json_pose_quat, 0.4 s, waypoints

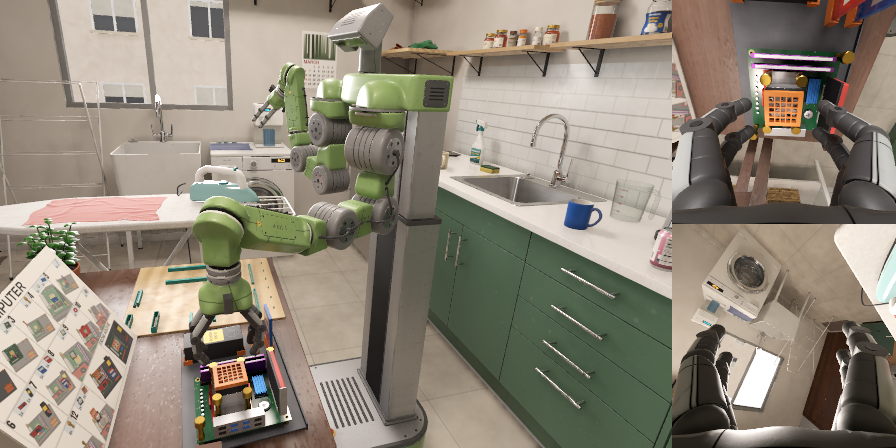R 223 -630 1231, 24 -75 -62, 74 56 -39, 126, tips 18 -74 147, 18 74 147, -18 74 147, -18 -74 147. L 457 450 891, 0 0 -100, -100 -8 0, 73, tips 18 45 146, 18 -44 146, -18 -44 147, -18 44 146. Base. Camera 464 1116 1381, -28 -90 -34, -96 29 4
{"right": {"position": [0.223, -0.630, 1.231], "rotation": [0.276, 0.327, 0.838, -0.339], "gripper": 0.126, "thumb": [0.018, -0.074, 0.147], "index": [0.018, 0.074, 0.147], "middle": [-0.018, 0.074, 0.147], "ring": [-0.018, -0.074, 0.147]}, "left": {"position": [0.457, 0.450, 0.891], "rotation": [0.001, -0.735, 0.679, 0.000], "gripper": 0.073, "thumb": [0.018, 0.045, 0.146], "index": [0.018, -0.044, 0.146], "middle": [-0.018, -0.044, 0.147], "ring": [-0.018, 0.044, 0.146]}, "base": [0.000, 0.000, 0.000]}

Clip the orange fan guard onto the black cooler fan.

{"right": {"position": [0.222, -0.631, 1.231], "rotation": [0.276, 0.327, 0.838, -0.338]}, "left": {"position": [0.456, 0.389, 0.916], "gripper": 0.090, "thumb": [0.018, 0.053, 0.146], "index": [0.018, -0.053, 0.146], "middle": [-0.018, -0.053, 0.147], "ring": [-0.018, 0.053, 0.146]}}
